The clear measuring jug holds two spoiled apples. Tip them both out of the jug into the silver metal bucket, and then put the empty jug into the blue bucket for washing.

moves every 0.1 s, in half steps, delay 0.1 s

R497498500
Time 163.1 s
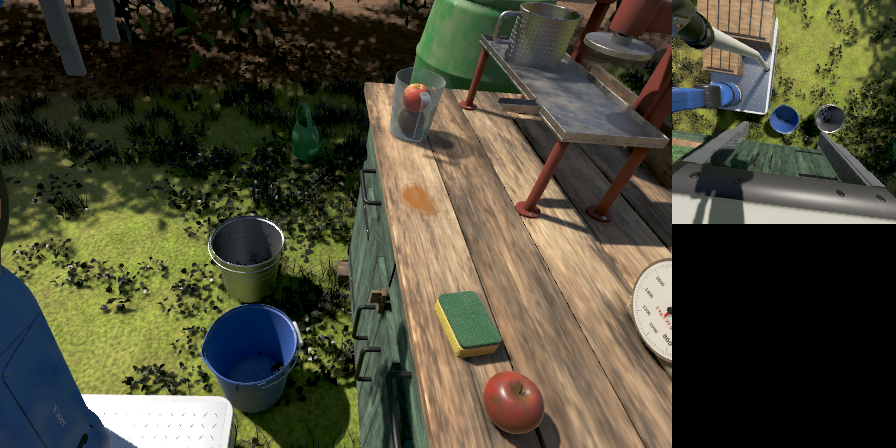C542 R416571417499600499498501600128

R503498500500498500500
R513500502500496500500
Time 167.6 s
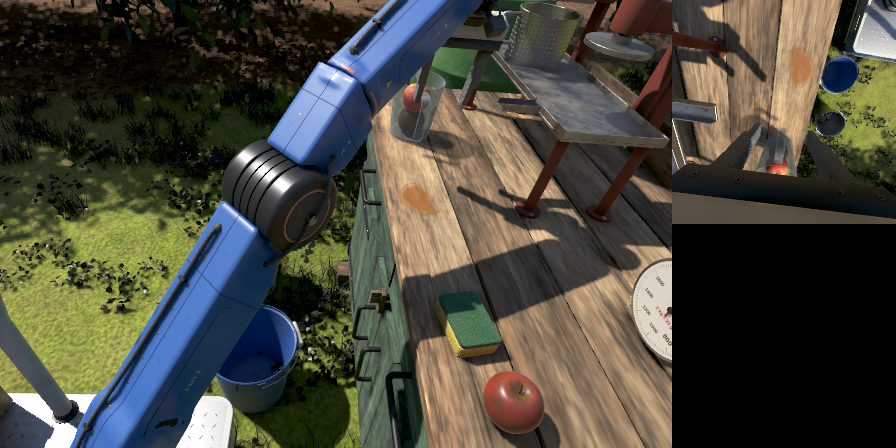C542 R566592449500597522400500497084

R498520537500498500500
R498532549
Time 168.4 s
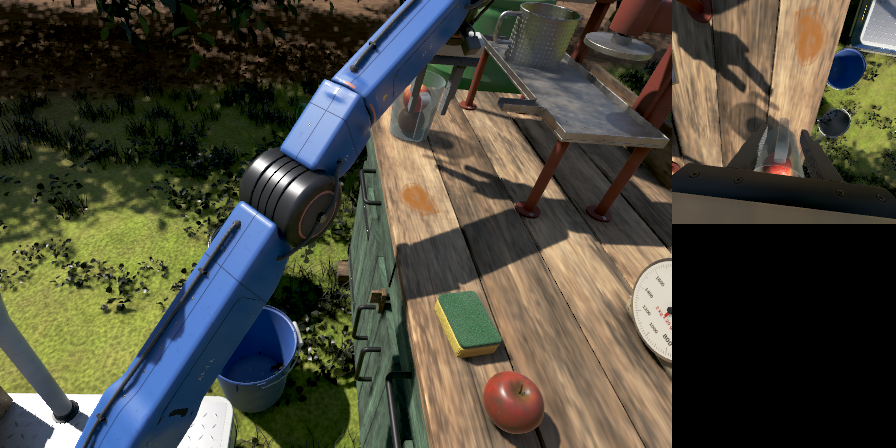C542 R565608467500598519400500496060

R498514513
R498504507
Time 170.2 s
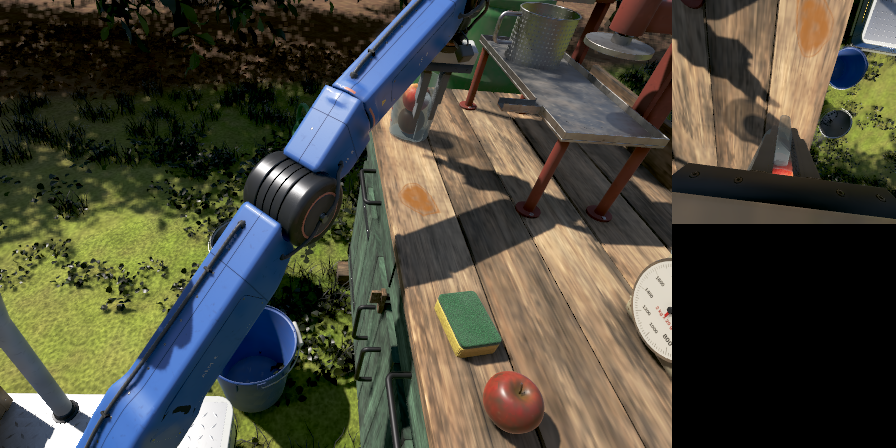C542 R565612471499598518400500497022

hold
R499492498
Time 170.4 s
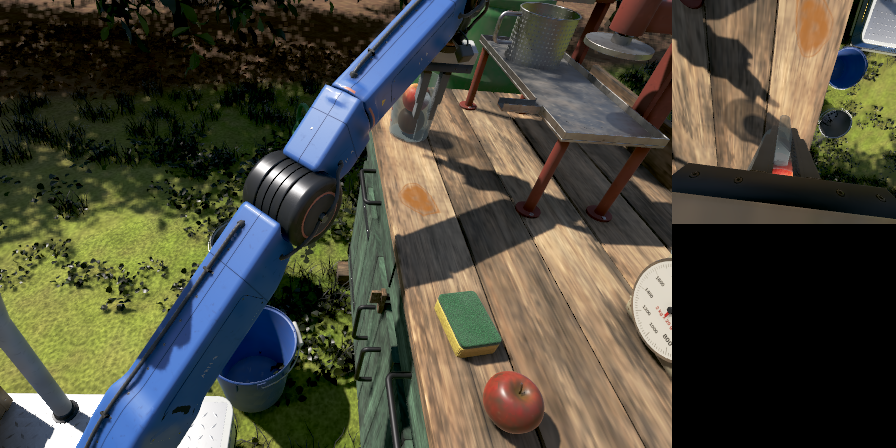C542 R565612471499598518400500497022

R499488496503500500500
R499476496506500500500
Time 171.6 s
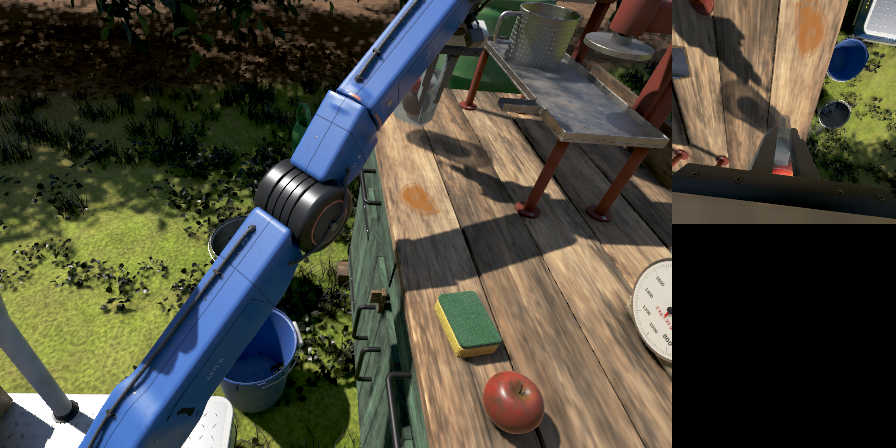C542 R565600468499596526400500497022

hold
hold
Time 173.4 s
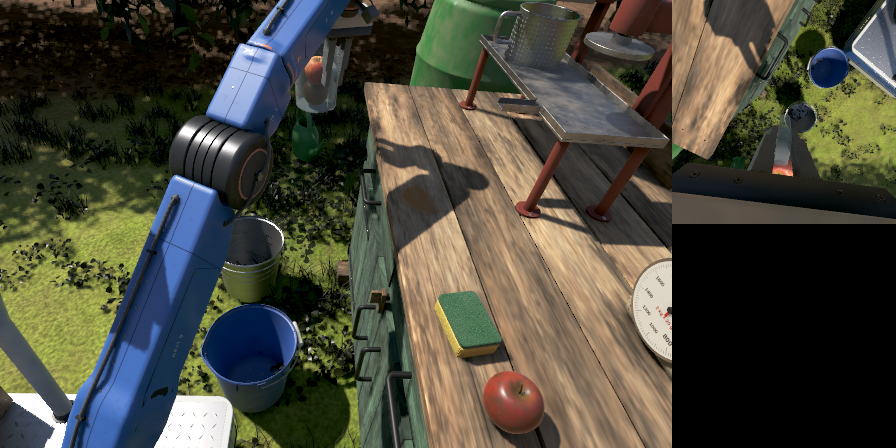C542 R509609495493599514412501453022

R440572544489470491500
R451578541489470491500
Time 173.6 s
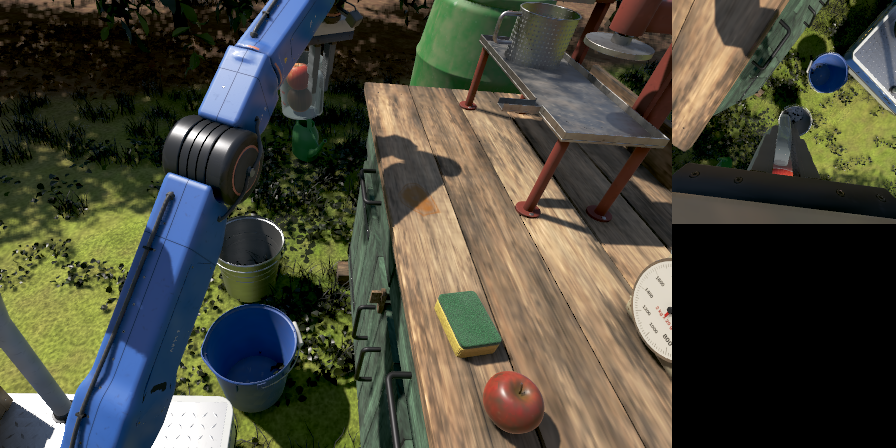C542 R502616500495600509418501443022

R458584540489470491500
R466588537489470488500
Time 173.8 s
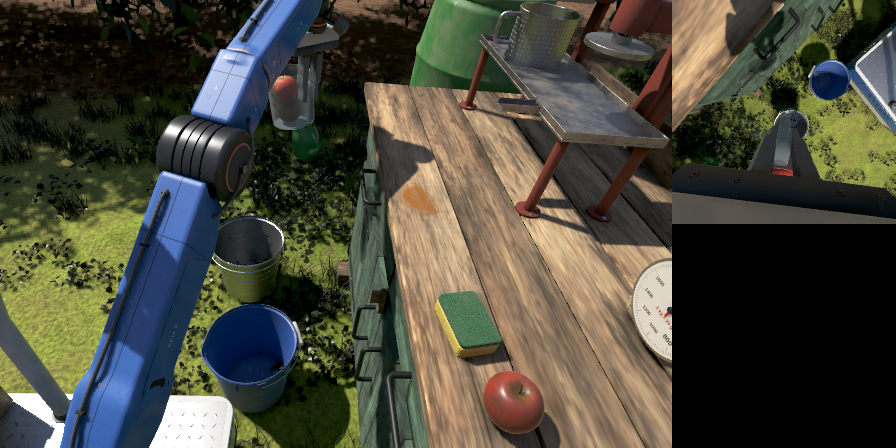C542 R496626504499600503425501434022

R471588536488470486500
R476592537491470487500
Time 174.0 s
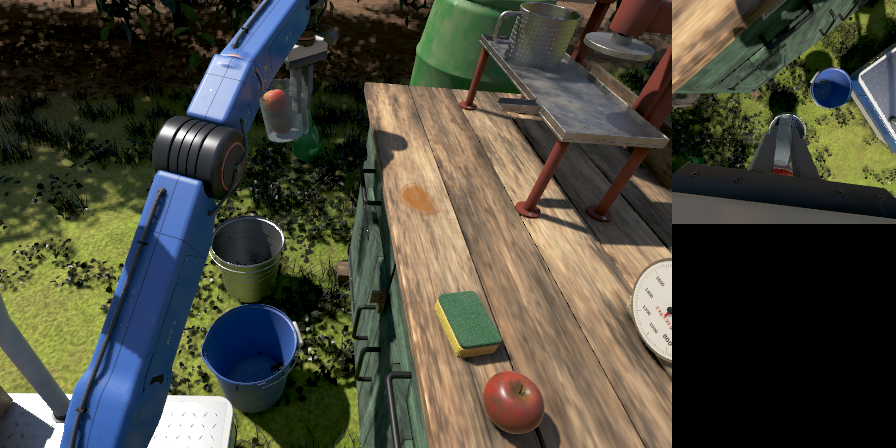C542 R493636508504600498433501426022

R483594536491472487500
R486594533492472485500
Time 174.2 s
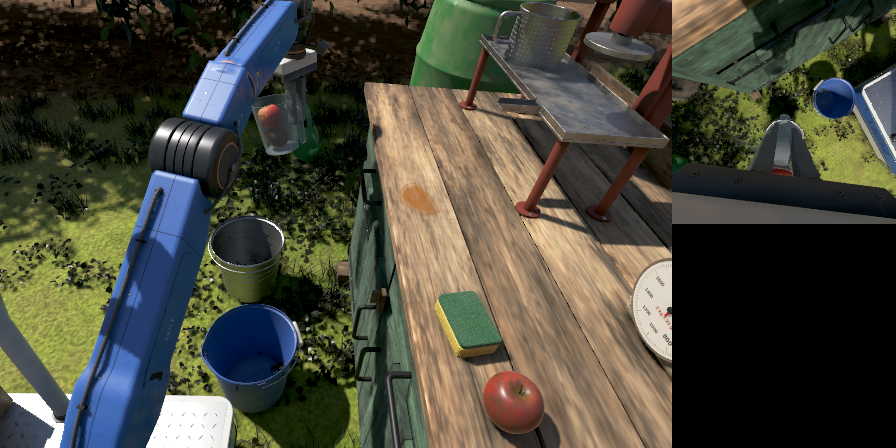C542 R490647513510599494442501419022

R489598533491472484500
R491594532494472484500
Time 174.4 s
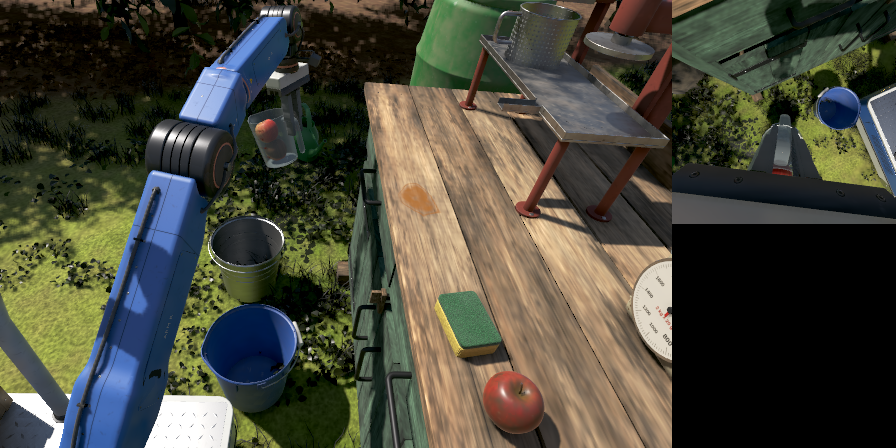C542 R489658516517598491451501413022

R495596534494472484500
R495594534494472484500
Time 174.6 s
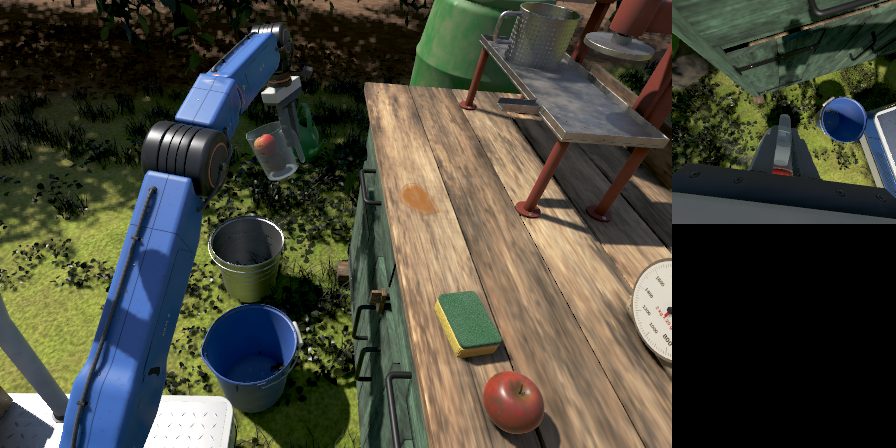C542 R488670520525596490460501408022

R495596534495472483500
R495596534497474481500
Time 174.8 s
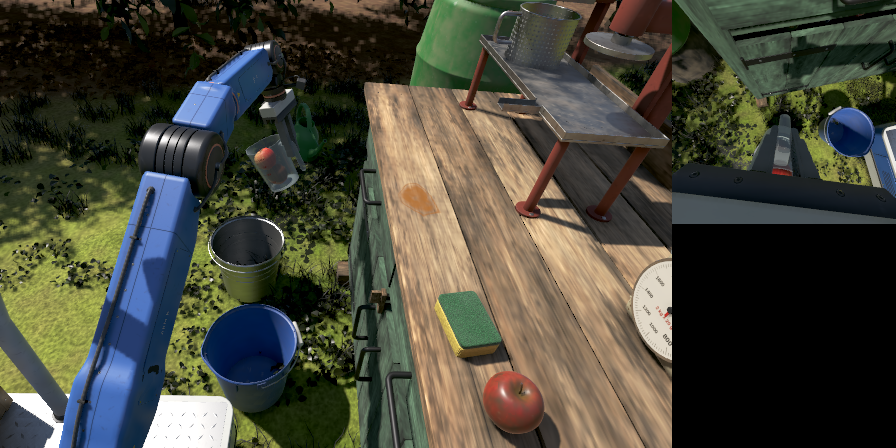C542 R488681524532594491470501405022

R495596534497474481500
R493596535497472481500
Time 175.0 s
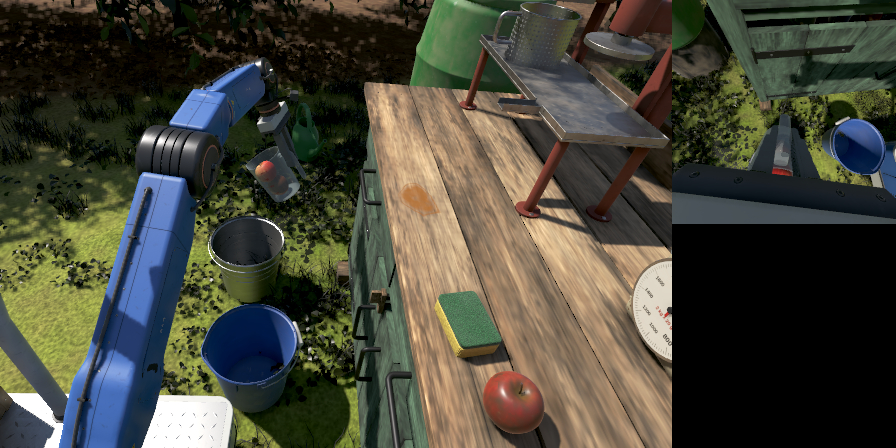C542 R488692527540591493480501402022

R491596535498472480500
R491592535500474479500
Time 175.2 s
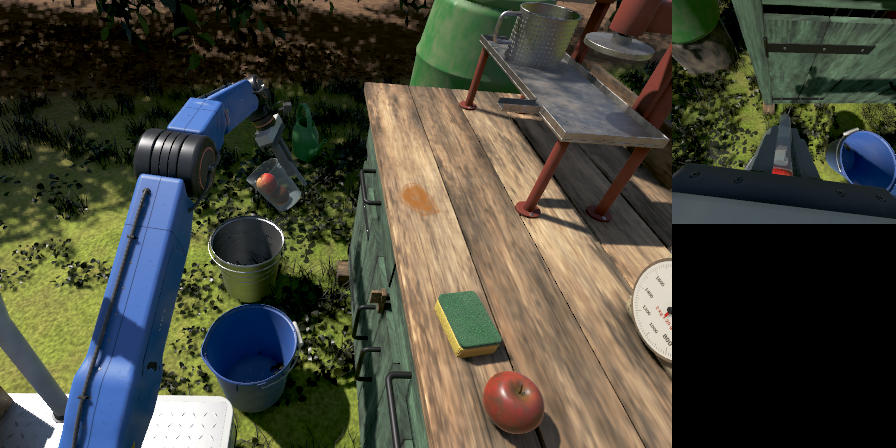C542 R488703531548588496490501401022

R486592533500474476500
R484588530502476475500
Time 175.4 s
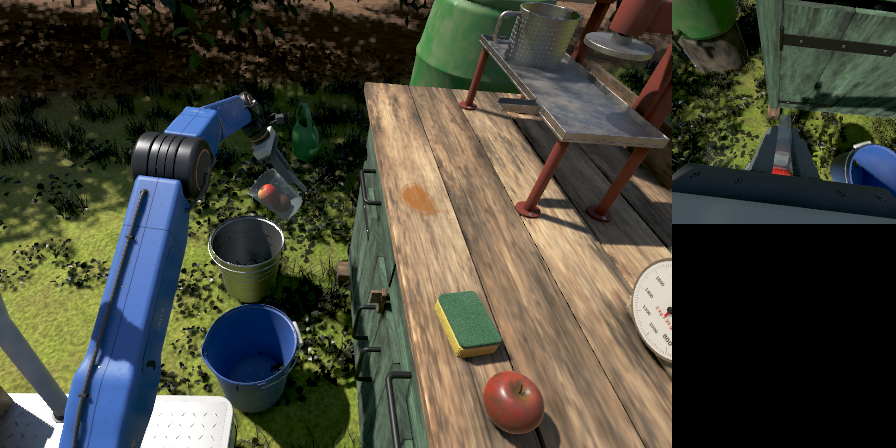C542 R487714535556583501500501400022

R478580527503478473500
R475560520505484469500
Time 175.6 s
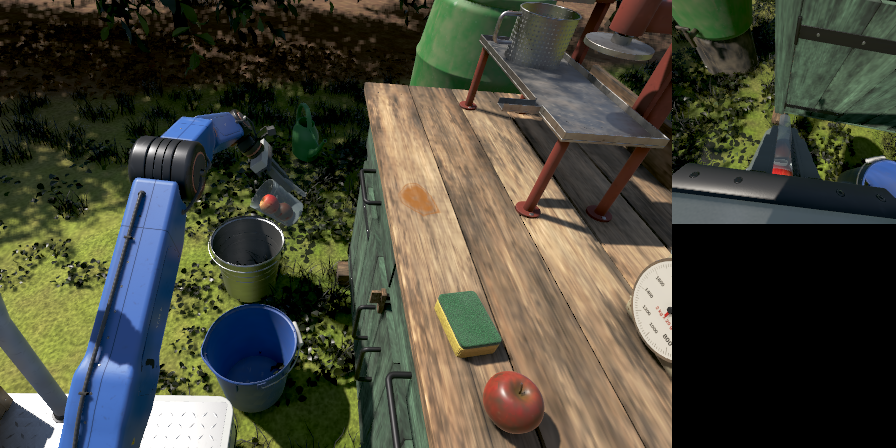C542 R485725539564577507509501400022

R467542511506488468500
R460520500506494468500
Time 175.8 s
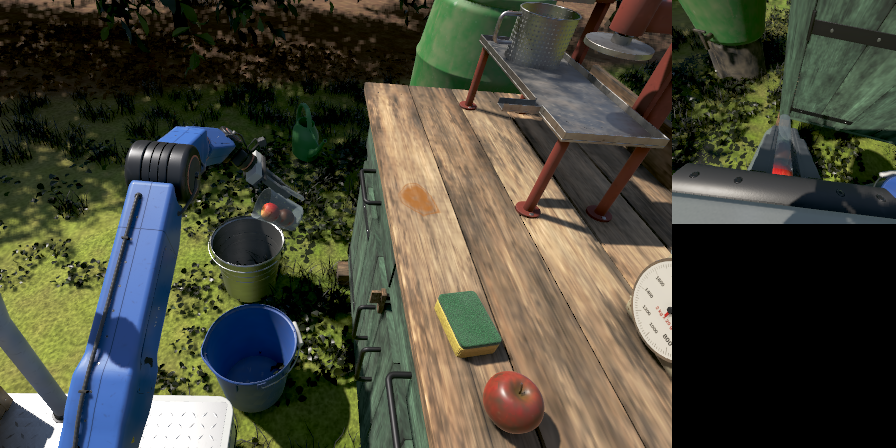C542 R483733541572569512516501401022

R457506493507500465500
R455502491508502464500
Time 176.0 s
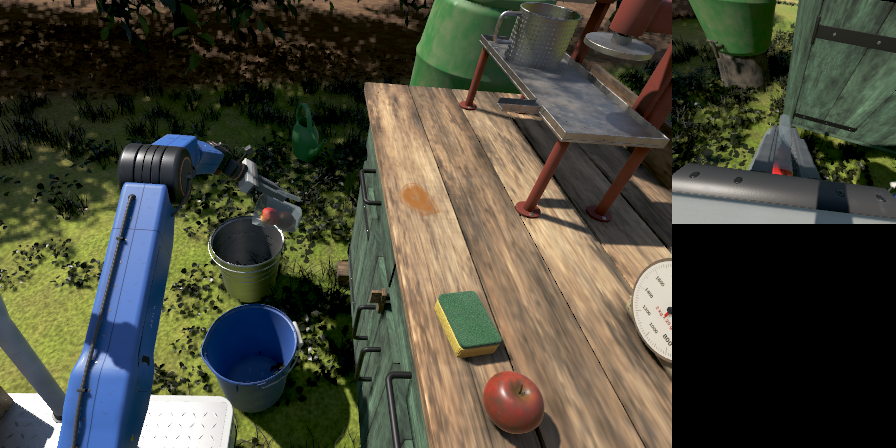C542 R479736541579559516519501402022

R454504490508502464500
R451506490507502465500
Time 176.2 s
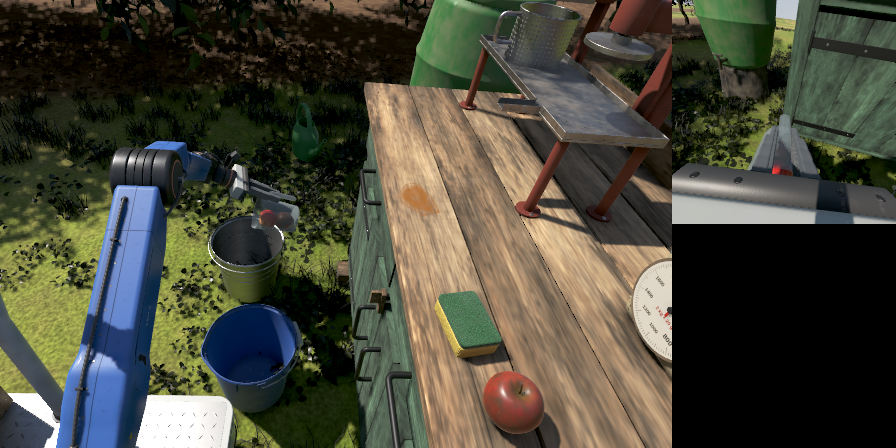C542 R474737541587547517519501402022

R451508490508502464500
R451510490508502464500
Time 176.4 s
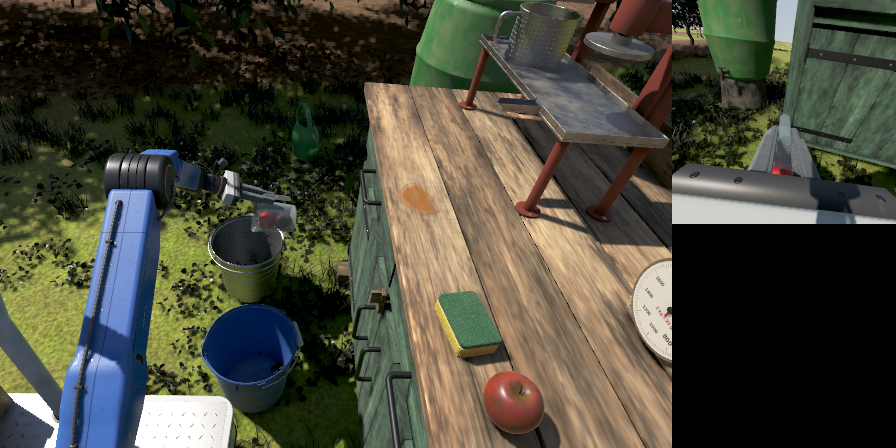C542 R469739539592535518519501402022

R451512490508500464500
R451510490508500464500
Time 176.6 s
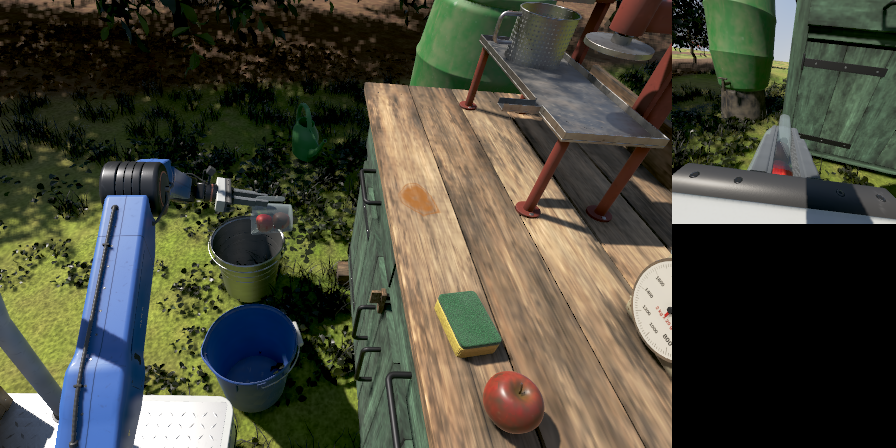C542 R464740539596521518519501402022

R451510490508500464500
R454510490507502465500
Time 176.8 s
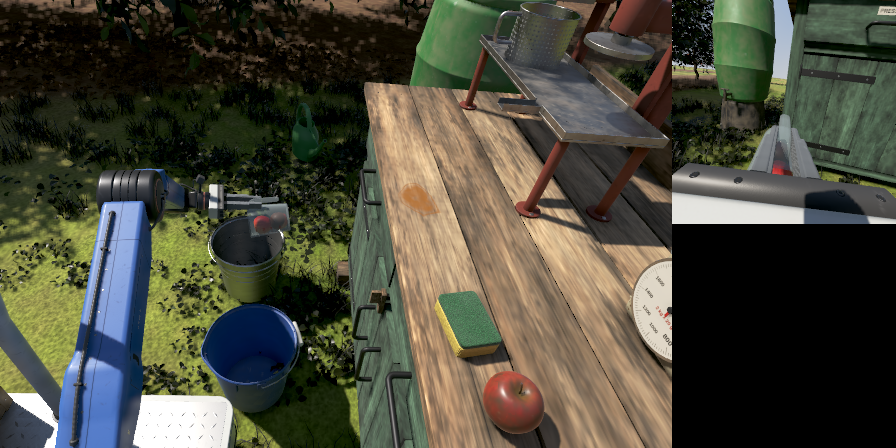C542 R459742538598508519519501402022

R457508490506502468500
R464504492506500473500
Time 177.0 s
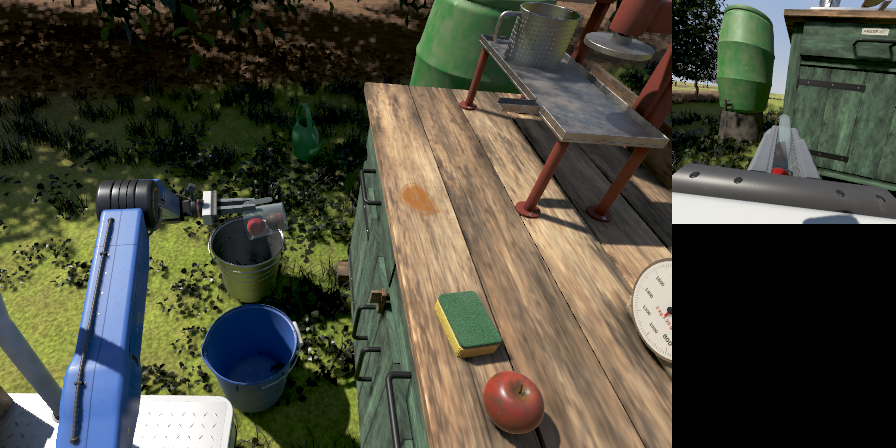C542 R454744537598495519519501402022

R473502494504500480500
R483500496502500485500
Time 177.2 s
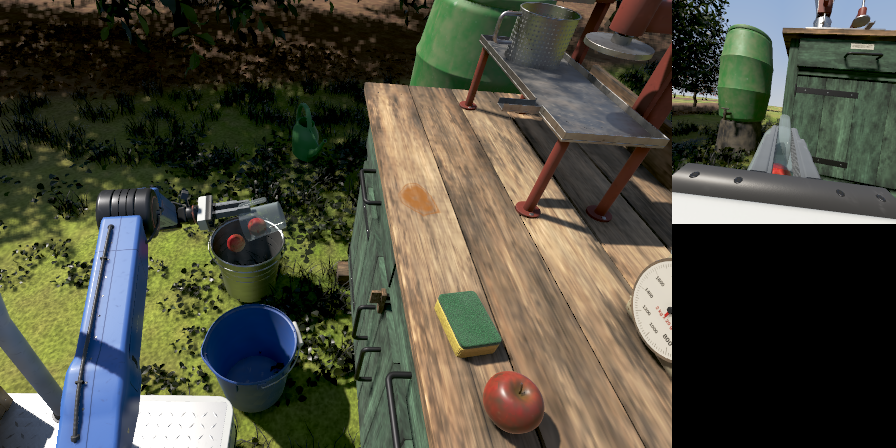C542 R450745536597485518519501402022

R489500496502500490500
hold
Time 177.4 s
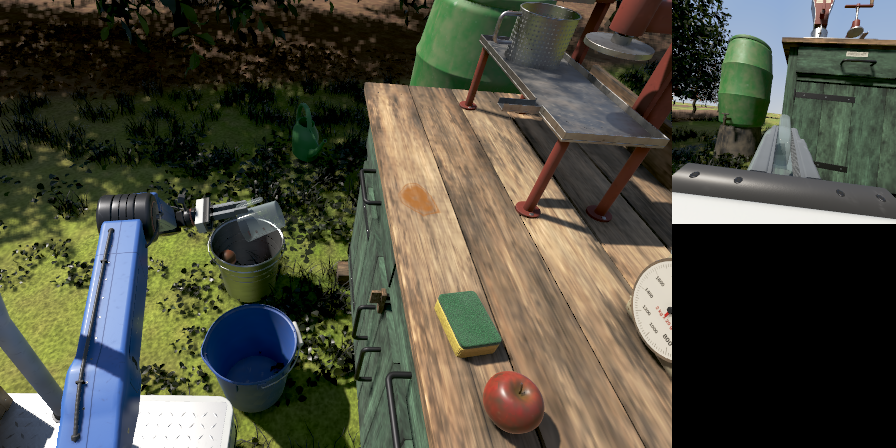C542 R448745535596479518519501402022

hold
R499496498499500498500
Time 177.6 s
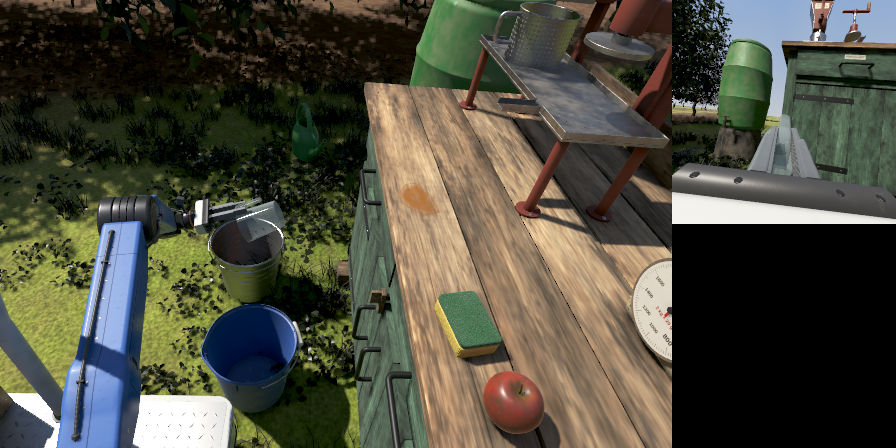C542 R448745535596478518519501402022

hold
hold
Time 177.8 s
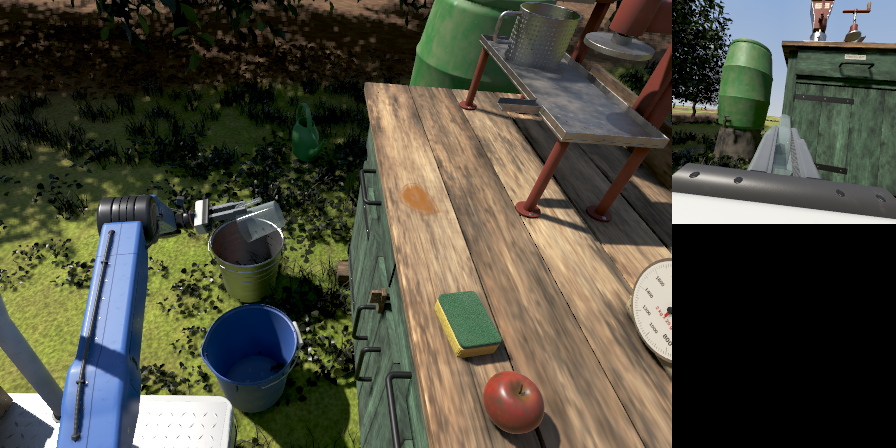C542 R448745535596478518519501402022

R500494500
hold
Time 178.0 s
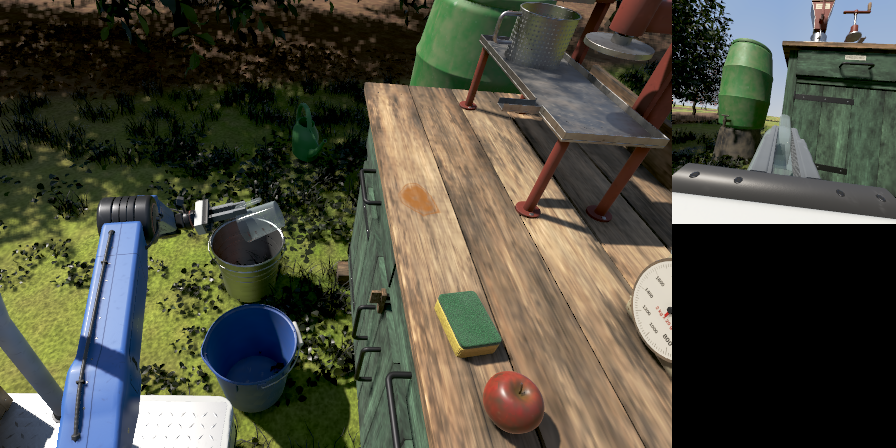C542 R447746535596478518519501402022

R500494500499500498500
hold
